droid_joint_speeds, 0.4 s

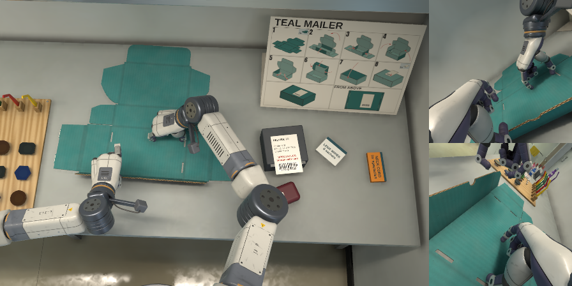R joints 58 19 -66 56 93 -66 -69, 609 -60 836, 2 0 -100, -3 100 0, 45, tips 15 6 123, 16 89 124, 6 43 74, -10 40 66, -22 39 60. L joints 42 31 -77 122 -9 -89 80, 497 60 912, 36 1 -93, -93 -2 -36, 27, tips 15 -18 106, 16 -76 107, 6 -44 74, -10 -40 66, -21 -39 60. Torso joints 743. Base. Camera 104 -216 2201, 34 1 -94, 4 -100 0

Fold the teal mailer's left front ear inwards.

[0.00, 0.00, 0.00, 0.00, 0.00, 0.00, -0.01, 0.57, 0.003, 0.001, 0.002, 0.000, 0.000, 0.000, 0.000, 0.000, 0.000, 0.000, 0.000, 0.000, 0.000, 0.000, 0.000, 0.16, 0.78, 0.01, 0.17, 0.94, 0.98, -0.60, 0.72, 0.003, 0.000, 0.001, 0.000, 0.000, 0.000, 0.000, 0.000, 0.000, 0.000, 0.000, 0.000, 0.000, 0.000, 0.000, 0.000, 0.000, 0.000, 0.000]
